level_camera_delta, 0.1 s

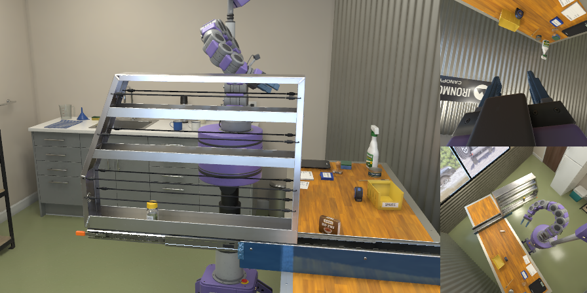R 236 218 1929, 84 49 21, -40 31 86, 58. Base. Camera 800, 0 25 97, 100 0 0

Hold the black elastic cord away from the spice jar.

R463538461477502518500 B500500500
